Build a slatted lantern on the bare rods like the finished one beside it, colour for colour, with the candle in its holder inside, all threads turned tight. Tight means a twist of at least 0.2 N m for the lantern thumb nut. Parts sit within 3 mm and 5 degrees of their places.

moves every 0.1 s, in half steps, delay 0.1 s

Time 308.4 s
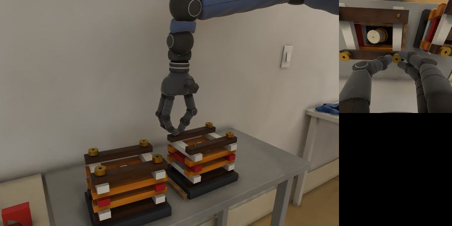C518 R509569427500600500410500456012t500482675i515516677m485516677e606456465

R503498495500592500500
R501498494500592500500e503516506
R501498494497592501500t500506498i500494498m500493498e502502501
R501498494498592499500t500501500i500499500m500498500
R501498494500588500500t500499500i500501500m500501500e499510502
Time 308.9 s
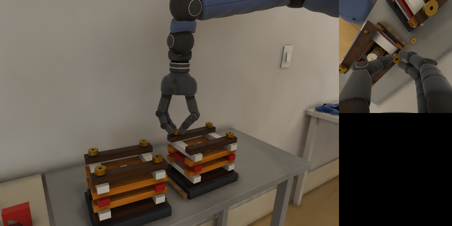C518 R509569426500600500413500549013t500482676i515517678m485517678e606459465

R500498496500558500500t500497500i500502500m500502500
Rt500496500i500503500m500503500
Rt500494500i500505500m500506500
Rt500493501i500508500m500508500
Ri500509500
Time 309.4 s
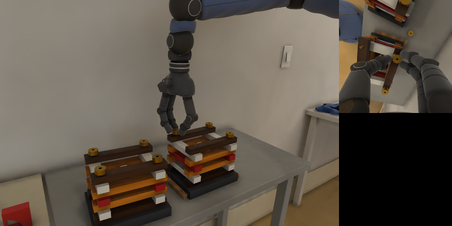C518 R509569426500600500428500569022t500477676i515521678m485522678e606459466

Rt500496501i500505500
Rm500501500
R499496497502486501500i500499500e500484496
R501494498502466501500
R501492498500440500500e502484496
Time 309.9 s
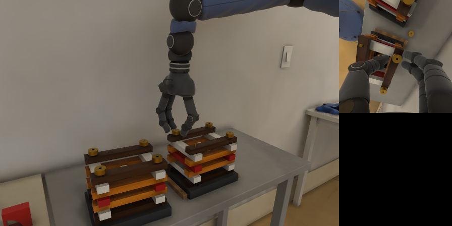C518 R509569426500600500423500563033t500472677i515527678m485527678e606458465

R503496499500418500500e502486496
R500496500500408500500
R500498500500404500500e500490496
R500496500500404500500
R498496499502404501500e500486496
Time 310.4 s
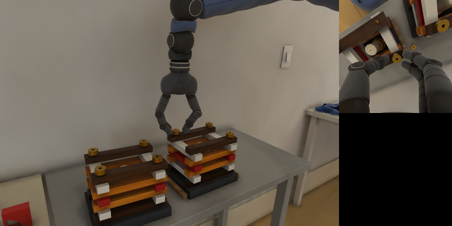C518 R509569427500600500401500488032t500472677i515527678m485527678e606453464

R498496499502404501500
R499496497502404501500e497486494
R498498499500406500500
R498498499500404500500e495486493
R498498499503404499500
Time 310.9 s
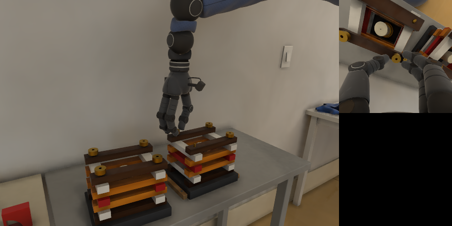C518 R509569427500600499447499415032t500472677i515527678m485527678e605449462

R499496497502404501500
R497496496500404500500e497484494
R499496497502404501500
R497496496502406501500e494480490
R497498496500406500500
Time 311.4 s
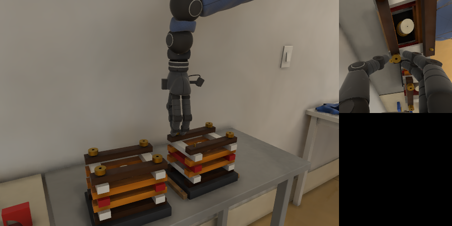C518 R508569427500600500543500410032t500472677i515527678m485527678e604442459

R497496496502404501500
R498498495502404501500e494484490
R500498496503404499500
R498496495500404500500
R499496493500404500500e494482490
